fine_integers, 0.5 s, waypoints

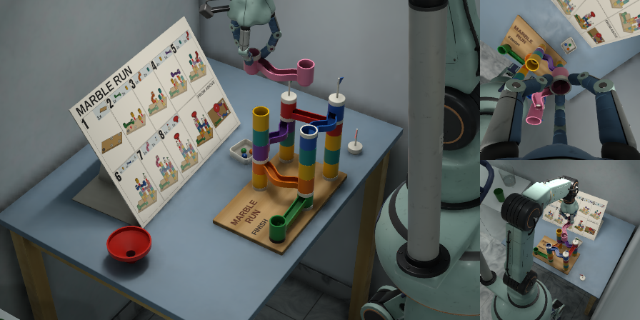R 407 15 321, 1 -5 -100, 32 -94 6, 28, tips 0 -21 146, 20 11 146, -19 11 146. Base. Camera -413 1120 1202, 47 -60 -65, -80 -61 -1
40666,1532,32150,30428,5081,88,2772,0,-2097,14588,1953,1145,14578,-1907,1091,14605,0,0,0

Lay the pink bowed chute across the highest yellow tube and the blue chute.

35326,5857,30178,30883,1590,-32,1264,0,-392,13784,-92,-111,13430,266,-186,13352,-14,-13,0
